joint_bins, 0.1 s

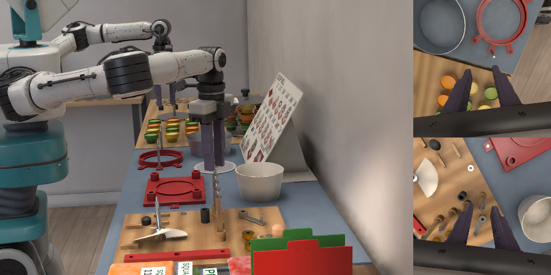R joints 106 46 -104 95 -79 87 -83, 489 -242 142, 0 0 -100, 76 65 0, 34. L joints 115 61 -111 85 -78 93 -56, 490 409 179, 0 0 -100, -98 -22 0, 40. Torso joints 377. Base. Camera 150 -1562 571, 23 94 -26, 97 -25 -4

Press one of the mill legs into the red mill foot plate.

126 128 123 129 126 121 128 68 128 128 128 128 128 128 128 80 128 128 128 128
